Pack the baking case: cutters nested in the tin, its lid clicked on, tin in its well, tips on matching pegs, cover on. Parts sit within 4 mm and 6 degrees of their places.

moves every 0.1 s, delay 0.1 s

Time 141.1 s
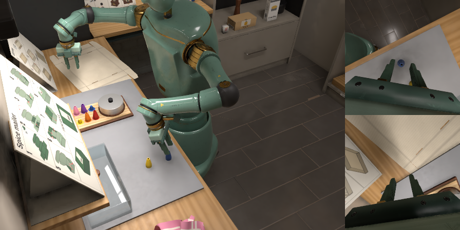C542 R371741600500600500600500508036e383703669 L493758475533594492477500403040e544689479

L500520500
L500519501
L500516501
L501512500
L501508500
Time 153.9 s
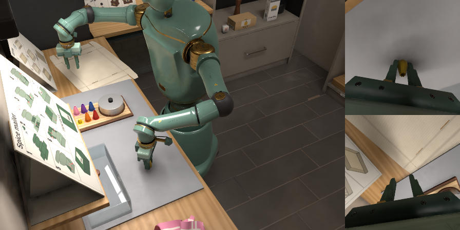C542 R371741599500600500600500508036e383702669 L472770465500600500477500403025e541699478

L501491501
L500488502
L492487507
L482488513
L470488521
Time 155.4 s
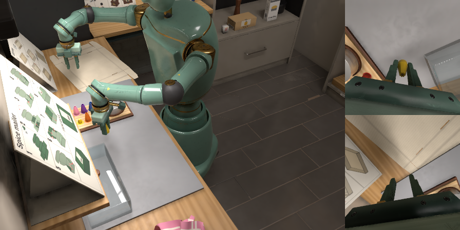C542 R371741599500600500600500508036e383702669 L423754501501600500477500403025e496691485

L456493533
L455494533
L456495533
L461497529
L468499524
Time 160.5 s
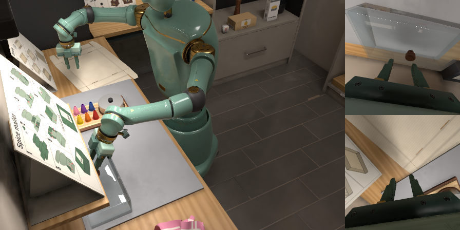C542 R371741599500600500600500508036e383702669 L424740440454586479542500409048e515694478

L503500493499497502500
hold
hold
hold
hold
L500505500
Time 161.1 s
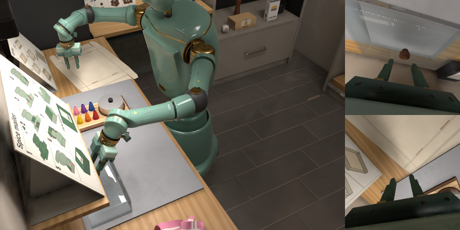C542 R371741599500600500600500508036e383702669 L425741437452585476545500411048e518695478

L500511499
L500515499
L500515499
L501512500
L501508501
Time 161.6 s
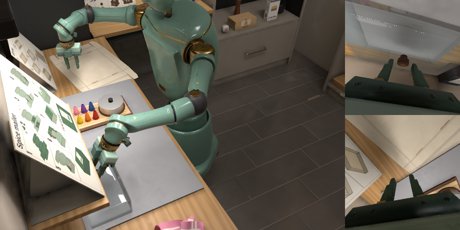C542 R371741599500600500600500508036e383702669 L425747436453585477545500411048e517697478

L501504501
hold
hold
L500499500500500500460
L500499500500500500460
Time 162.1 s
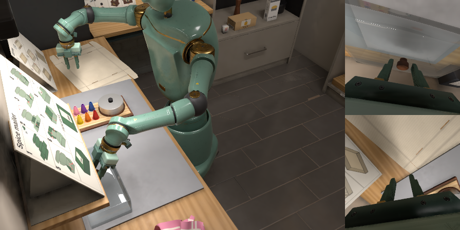C542 R371741599500600500600500508036e383702669 L425749436453585476545500411047e517698478

L500499501500500500460
L501499500500500500490
L501499500500500500490
L501498500500500500490
L501495500
L500490501
L500485503500501501500
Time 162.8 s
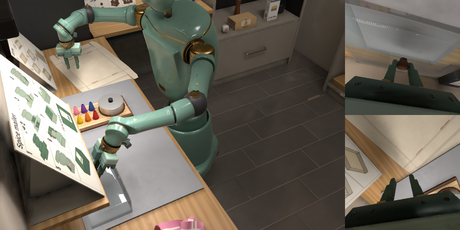C542 R371741599500600500600500508036e383702669 L425748436453585477545500411029e517698478

L498483510499507501500
L496482519499514500500
L494482531500518500500e505493500
L493483540500518500500e505492500
L492483545500517500500e503494500
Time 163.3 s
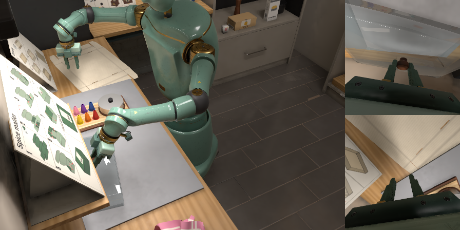C542 R371741599500600500600500508036e383702669 L422740446449585487524500403029e519695478

L491484547500518500500e500495500
L491486548501518500500e499496501
L491486548501518501500e495496501
L492486549500518501500e493496501
L492488549500518500500e490496502
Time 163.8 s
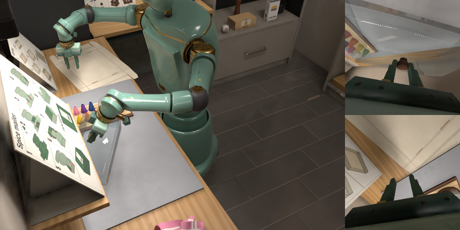C542 R371741599500600500600500508036e383702669 L417733472447585505491500400029e518693478

L491489549500518500500e487497502
L492489550500518500500e485496503
L492490549500518500500e484496504
L492488548501518501500e482496505
L493491549501517500500e479496506
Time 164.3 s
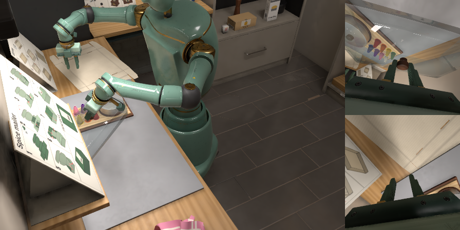C542 R371741599500600500600500508036e383702669 L412728498452585522457500410029e511691480

L493492548500517500500
L492493548500518501500
L493494549500518501500
L494496549500517500500
L493497547500517500500
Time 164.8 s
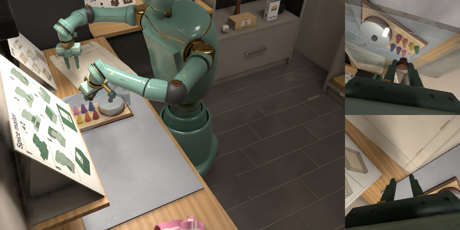C542 R371741599500600500600500508036e383702669 L407725527463585538427500431029e495690485

L494500541500518500500
L496502534501517500500
L498502524501513501500
L500502514500509501500
L501501506500505500500
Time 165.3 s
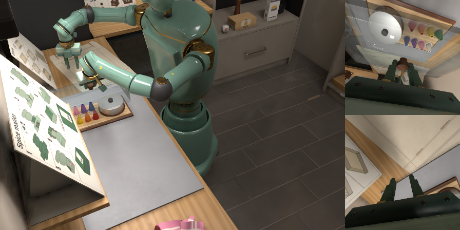C542 R371741599500600500600500508036e383702669 L405726543475585547412500453029e485692491

L501499502
hold
hold
L500503500
L499508501
L499512501
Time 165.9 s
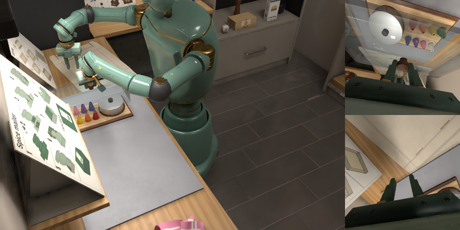C542 R371741599500600500600500508036e383702669 L405728544476585547411500455029e484693491

L500514500e501506499
L502518500e501508499
L502520500e501511499
L501520500e501511499
L501518500
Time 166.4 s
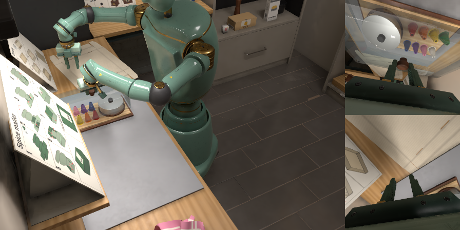C542 R371741599500600500600500508036e383702669 L404737544476585547411500455029e484698491

L501514500
L501510500
L501507500
L501506501500500500517
hold
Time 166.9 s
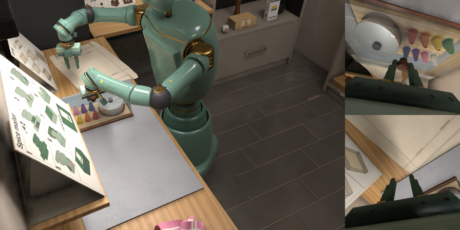C542 R371741599500600500600500508036e383702669 L404745544477585548411500455029e484702491

hold
hold
hold
L501495500
L501490500
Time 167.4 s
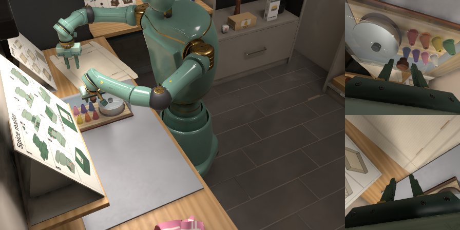C542 R371741599500600500600500508036e383702669 L404746544476585548411500455046e484703491

L500482500
L502476499
L510475496
L520478491
L529478487
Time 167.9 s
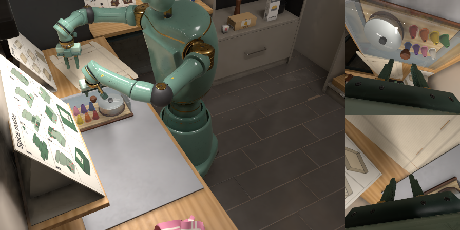C542 R371741600500600500600500508036e383702669 L407735543476585547411500455046e486698490

L534479485
L537480484
L537482484
L534486485
L529491487
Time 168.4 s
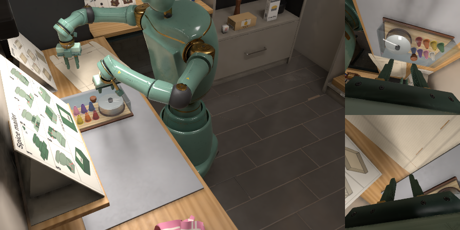C542 R371741599500600500600500508036e383702669 L425725534475585547411499455046e503693482

L520496491
L513499495
L507501498
L502500499
hold
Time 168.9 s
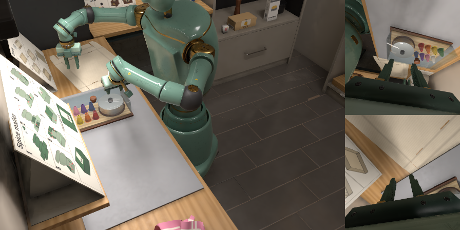C542 R371741599500600500600500508036e383702669 L433724531476585547411500455046e512692479

hold
hold
hold
hold
hold
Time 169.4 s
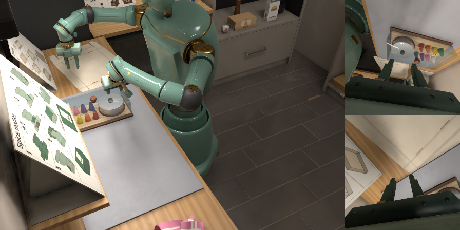C542 R371741599500600500600500508036e383702669 L433724531476585547411500455046e512692479

hold
hold
hold
hold
hold
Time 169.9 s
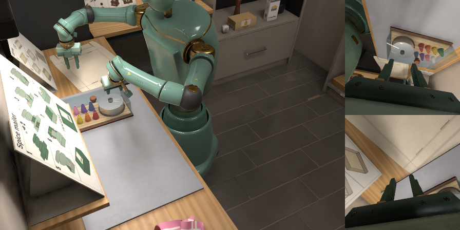C542 R371741599500600500600500508036e383702669 L433724531476585547411500455046e512692479

done
